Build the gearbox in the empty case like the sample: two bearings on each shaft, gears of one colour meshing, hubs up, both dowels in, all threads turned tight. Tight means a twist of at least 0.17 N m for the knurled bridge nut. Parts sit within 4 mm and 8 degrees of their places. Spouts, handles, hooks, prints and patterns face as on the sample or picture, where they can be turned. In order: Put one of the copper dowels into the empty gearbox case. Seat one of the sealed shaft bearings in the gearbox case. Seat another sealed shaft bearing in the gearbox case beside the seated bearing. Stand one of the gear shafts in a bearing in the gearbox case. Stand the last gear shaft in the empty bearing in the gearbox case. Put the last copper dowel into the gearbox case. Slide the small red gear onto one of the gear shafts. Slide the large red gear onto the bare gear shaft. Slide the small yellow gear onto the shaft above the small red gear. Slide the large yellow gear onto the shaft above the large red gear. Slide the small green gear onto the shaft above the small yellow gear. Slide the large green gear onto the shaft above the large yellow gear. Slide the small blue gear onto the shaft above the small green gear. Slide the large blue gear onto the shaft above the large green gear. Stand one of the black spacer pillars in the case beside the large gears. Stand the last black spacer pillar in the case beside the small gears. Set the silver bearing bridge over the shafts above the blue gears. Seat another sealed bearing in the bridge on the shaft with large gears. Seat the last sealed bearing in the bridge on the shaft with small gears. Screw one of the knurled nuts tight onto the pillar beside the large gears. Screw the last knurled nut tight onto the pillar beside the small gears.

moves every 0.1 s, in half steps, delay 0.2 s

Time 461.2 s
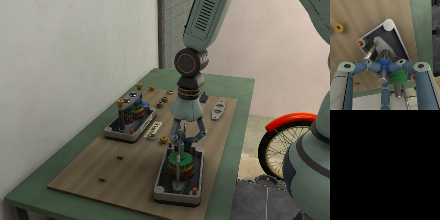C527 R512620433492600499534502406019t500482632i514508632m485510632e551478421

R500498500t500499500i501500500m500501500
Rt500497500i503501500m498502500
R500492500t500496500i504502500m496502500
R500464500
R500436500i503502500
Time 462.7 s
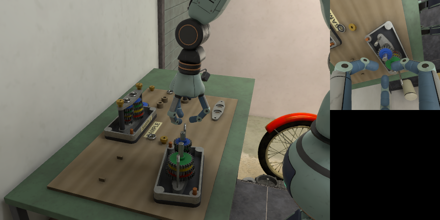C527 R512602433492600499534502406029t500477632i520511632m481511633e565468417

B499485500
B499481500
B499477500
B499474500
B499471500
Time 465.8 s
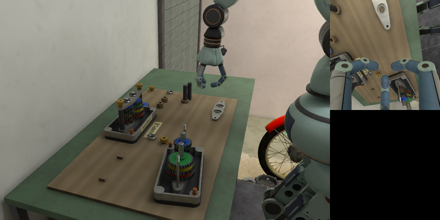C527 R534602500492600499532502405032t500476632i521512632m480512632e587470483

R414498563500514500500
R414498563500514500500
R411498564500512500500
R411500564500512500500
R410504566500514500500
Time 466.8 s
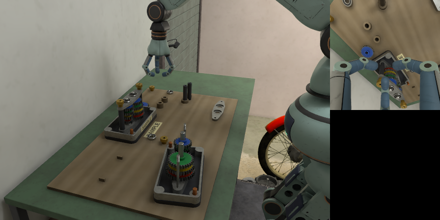C527 R488605534496600499509500400035t500475632i522513632m478513632e558505501

R446584539500508500500
R462594526501506503500
R480586514
R489568506
R495538502
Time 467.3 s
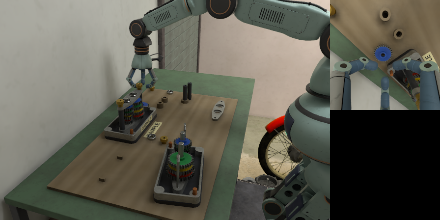C527 R474626545497600499501499400035t500475632i522513632m478513632e549537508

hold
hold
hold
R499524497500502500500
R500546496
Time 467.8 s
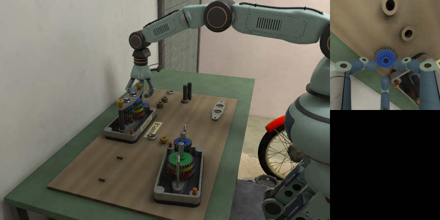C527 R473633545496600500501500400035t500475632i522513632m478513632e549541508

R500550496
R500536500
R502522501
hold
hold
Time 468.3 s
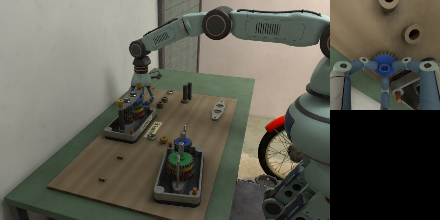C527 R473643544496600500500500400035t500475632i522513632m478513632e548549508

Rt500506500i496498500m504498500
hold
Ri496498500
Rt500503500i496498500m504498500
R498500499501500498500i496498500m504498500
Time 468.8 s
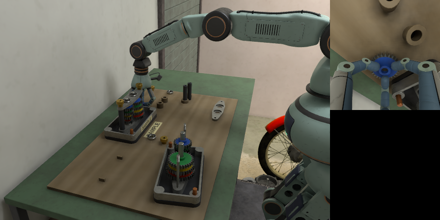C527 R473643545496600500500500400026t500481632i519511632m481511632e548548508

Rt500498500i496498500m504498500
Ri496497500m501499500
Rt500503498i495497497m504497497
Rt500512493i486492489m514492490
Rt500513492i485492487m516491488
Rt500513492i484491487m517490487
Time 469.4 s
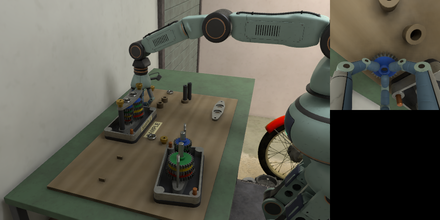C527 R473643544496600500500500400019t500481632i515508632m485509632e548550508

R500488500t500514492i482490486m518489486
R500472500t500514491i482490485m519489485
R500444500t500515490i481489483m520488483
R503422499t500517488i479487481m523487480
R501402496t500519486i477486478m525486477
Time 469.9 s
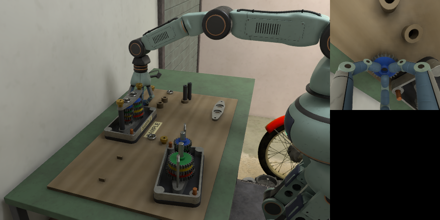C527 R473637544496600500500500400019t500482632i514509632m484509632e548544508

R503394493
R507390481
R511396466500498500500
R517408444500494500500
R522426425500494500500
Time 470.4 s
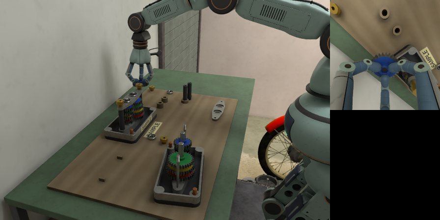C527 R474609540496600500500500400019t500482632i514509632m484509632e552520504

R526452409500494500500
R530476400498492499500
R532492394499490497500
R532502394501492498500
R533506393500492500500
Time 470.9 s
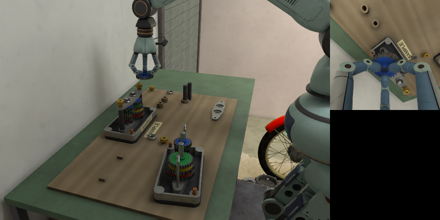C527 R482598512496600500508501400019t500482632i514509632m484509632e559497491

R532506394498492499500
R531506396498492499500m526487476
R531506396498492499500
R532504394498490499500
R532504394500490500500
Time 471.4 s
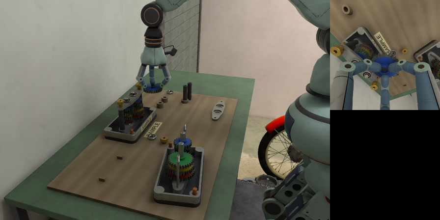C527 R491600483496600500516500401019t500482632i514509632m484509632e564487477

R532506394500492500500
R533506393498492499500
R532506394498492499500
R531504396500492500500
R531504396500492500500
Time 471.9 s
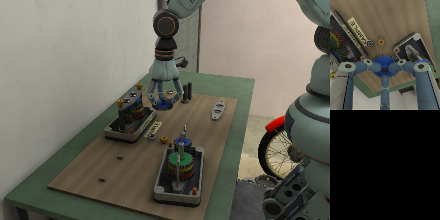C527 R499602457495600499523500403019t500483632i514509632m484509632e568482464

R532506394498492499500
R532506394498492499500
R530506398498492499500
R525506413498492499500
R519504432500494500500
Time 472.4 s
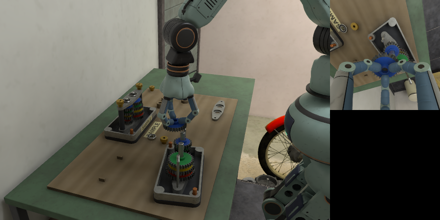C527 R508604428496600499531500405019t500483632i514509632m484509632e570482451

R512500464
R504498489
R500498500498500499500
R499498502
hold
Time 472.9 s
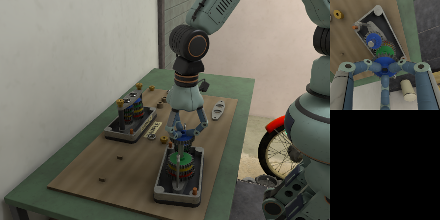C527 R511605418496600499533500406019t500483632i514509632m484510632e571482446

R500500500
R498510499499500502500
R496522499500498504500
R498524499
R500518500
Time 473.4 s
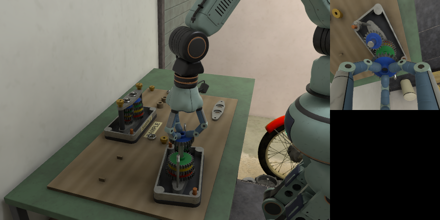C527 R510608418494600499534501406019t500483632i514509632m484510632e570483446

R500508500
hold
hold
R500520500t500518485i477486478m526488475
R500540500
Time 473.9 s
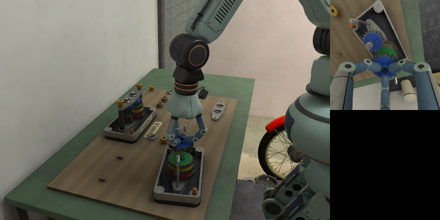C527 R510610418494600499534501406019t500483632i514509632m484510632e568485445

R500536500500494500500
R500520500500488500500
R500512500500484500500
R500512500500486500500
R500508500500492500500
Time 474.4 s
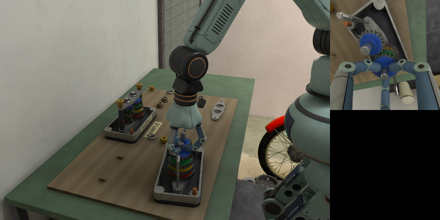C527 R510619418494600498542501409019t500483632i515509632m485510632e565489444

hold
hold
Rt500514490i481489485m521490483
Rt500505497i493496496m508496495
R500498500t500499500i501500500m499500500
R500492500t500497500i503502500m497502500
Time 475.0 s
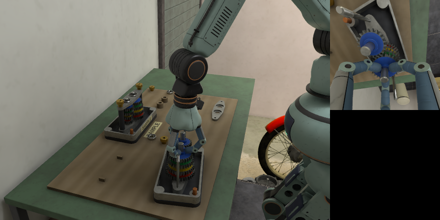C527 R510619418494600498544501410019t500483632i515509632m485510632e564490444

R500472500t500494500i505503500m495503500
R500450504t500493500i506503500m495503500
R502438522m496501500
R504440545
R507456571
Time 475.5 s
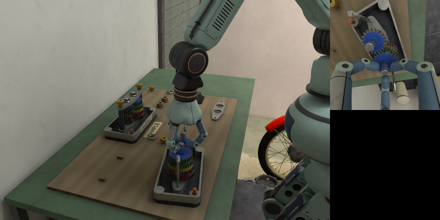C527 R510611419494600498545501410031t500476632i520512632m480513632e569484447

R510474592501500498500t500500501
R510486602
R509496604501502498500
R509504604
R510506602501500498500
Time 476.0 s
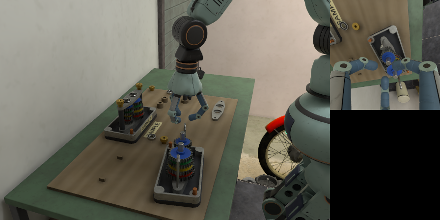C527 R513603445495600498544501410033t500475633i521512632m479512632e574477460

R511508605
R510512602503502499500
R510514602503502499500
R510516602
R510516602501500498500
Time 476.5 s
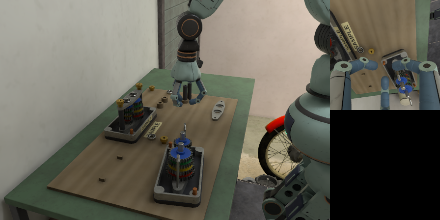C527 R515605471496600498543500410033t500475633i521512632m479512632e575477472

R509516600
R508516602503502499500
R510518602503502499500
R510518602
R510516602501500498500
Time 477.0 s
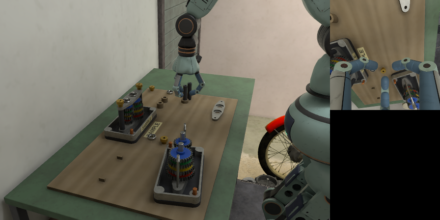C527 R518609499497600499542500409033t500475633i521512632m479512632e573480486

R510516602
R510518602
R508518602503502499500
R509516600
R509516600
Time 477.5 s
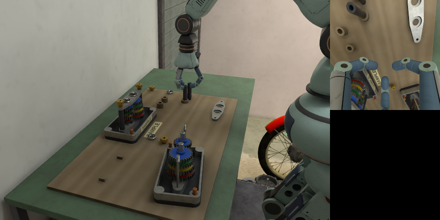C527 R520614528498600498542499409033t500475633i521512632m479512632e571488500

R509518600
R508516585501502498500
R508510563
R504506534
hold
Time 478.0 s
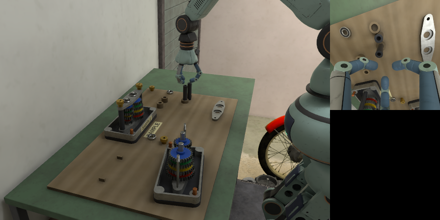C527 R523619555500600499541499409033t500475633i521512632m479512632e571497513

hold
hold
hold
R497524501502500501500
R495546502
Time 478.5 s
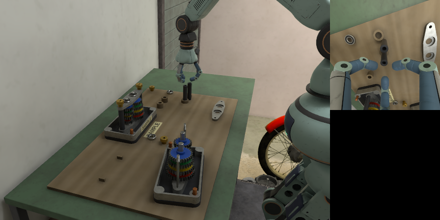C527 R523619556500600499541499409033t500475633i521512632m479512632e571498514

R496550500
R498538499
R500520500
R502506501
hold
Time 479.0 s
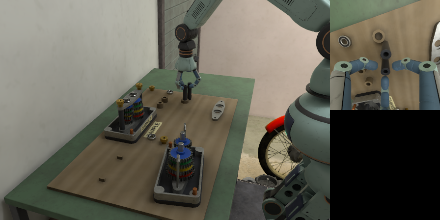C527 R522629556499600500541500409033t500475633i521512632m479512632e568504516

hold
Rt500505500i496498500m504498500
hold
Rt500505500i496497500m504498500
Rt500504500i496497500m504498500
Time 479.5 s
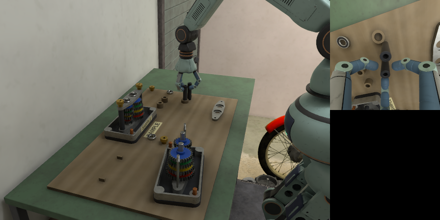C527 R522629556499600500541500409027t500479633i519511633m481511632e568504516

Rt500503500i496497500m504498500
Rt500503500i496498500m504498500
Rt500504500i496498500m504497500
Rt500504500i495498500m504497500
Rt500500499i499500499m500500499
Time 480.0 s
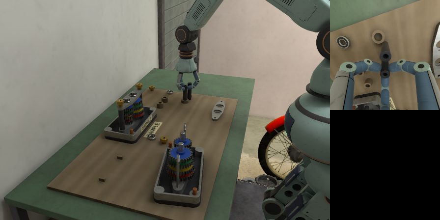C527 R522629556499600500541500409016t500484633i514508633m486508633e568504516

Rt500502498i496498497m504498497
Rt500504496i493496494m507496494
Rt500506496i491495494m509495494
R498498499
R499488497
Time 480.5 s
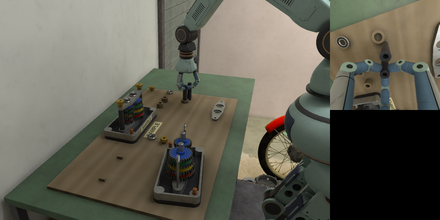C527 R522630556499600500541500409014t500485632i513507632m487507632e568504516

R500474496
R499454487
R497436473500498500500
R495432451500496500500
R494440427500496500500
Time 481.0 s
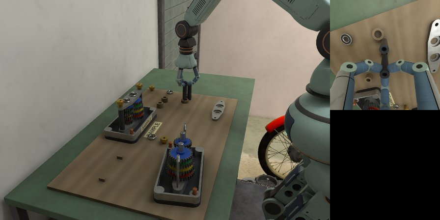C527 R522620553499600500541501409013t500485632i512507632m487507632e571497512

R490456408500494500500
R489468401500494500500
R490472398499494497500
R489474399498494499500
R489474399498494499500
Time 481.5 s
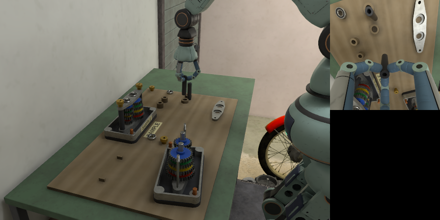C527 R520608529499600501546501411013t500485632i512507632m487507632e573484497

R489472399498492499500
R490472398500492500500
R490474398500494500500
R489474399498494499500
R489474399498494499500
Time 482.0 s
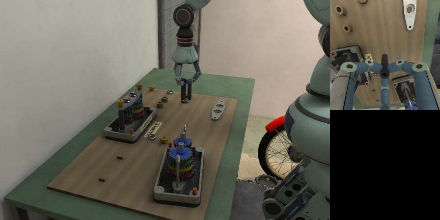C527 R517601500499600501552501414013t500485632i512507632m487507632e576477483

R490474398498494499500
R490474398498494499500
R489474399498492499500
R487474399500492500500
R487476399499494502500
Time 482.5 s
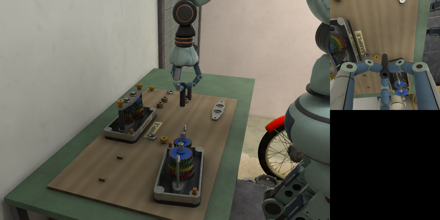C527 R514594472500600501557501418013t500485632i512507632m487507632e579473471

R489478399497494501500
R489478399498494499500
R488478397498494499500
R489482399498492499500
R488484397500492500500
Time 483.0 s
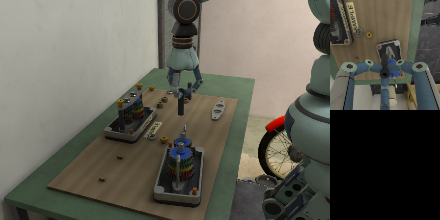C527 R511588444499600501562501421013t500485632i512507632m487507632e579473460

R489486395500494500500
R488490397497494501500
R489498399497494501500
R490508404498494499500
R493524424500494500500
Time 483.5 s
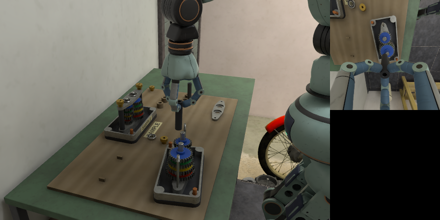C527 R508586415499600501567501426013t500485632i512507632m487507632e576478447

R495534451
R498524478
hold
hold
hold
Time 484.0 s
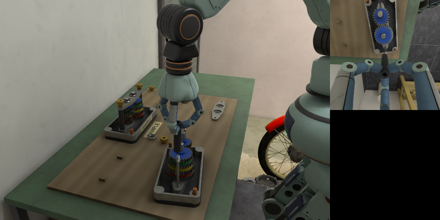C527 R507591403499600501569501427013t500485632i512507632m487507632e572483440

R502510501498498499500
R504522501499498497500
R504524501
R502518501
R500508500
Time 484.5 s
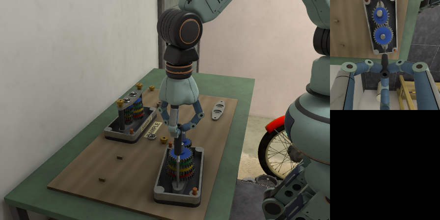C527 R508595404500600500569500428013t500485632i512507632m487507632e570485440

R500502500
hold
hold
R500520500
R500544500
R500566500
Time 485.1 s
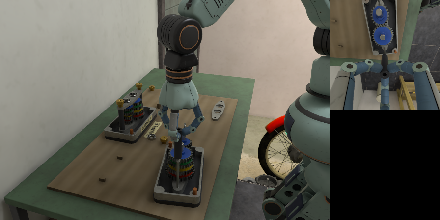C527 R507597404500600500569500428013t500485632i512507632m487507632e569486439

R500576500
R500574500
R500564500
R500546500
R500528500
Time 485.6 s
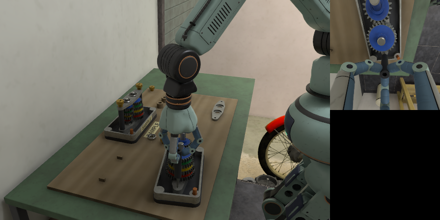C527 R508616403501600500569500428013t500485632i512507632m487507632e562495436

R499512502
hold
R500500500
hold
Rt500503498i493498496m507497496
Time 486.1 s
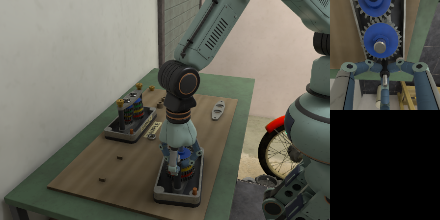C527 R508622403500600500569500428013t500485632i512507632m487507632e561498435

Rt500501500i498499499m503499499
R500498500t500499500i501500500m499500500
R500496500t500497500i503501500m497502500
R500492500t500495500i504503500m496502500
R500470500t500491500i508506500m492505500
R501444503t500493500i506505500m494503500
R503428510500502500500t500496500i504503500
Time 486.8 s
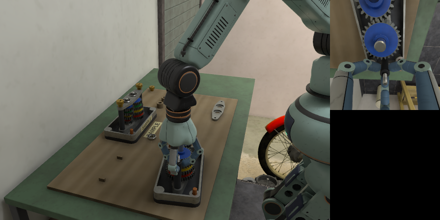C527 R507618403500600500569500428025t500479632i517510632m482510632e562496436

R503426520500504500500
R507442550500508500500
R512460582498514499500
R514476602499518497500
R514486608501518498500
